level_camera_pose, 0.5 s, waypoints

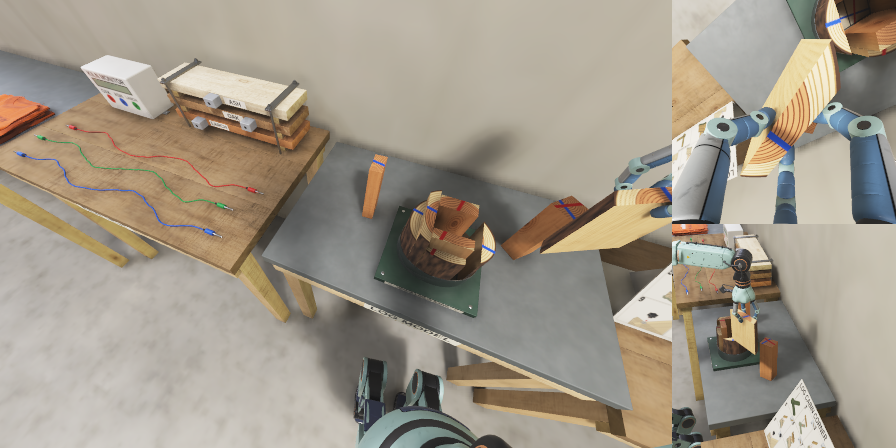R 479 275 228, 1 100 0, -9 0 100, 40, tips 0 -18 149, 26 20 147, -27 19 147. Base. Camera 1417, 0 83 56, 100 0 0
R620569307501600500491500600040t500500500i500500500m500500500 B500500500

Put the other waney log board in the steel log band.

R609569310501600500549500587025t500524487i494483496m505484496
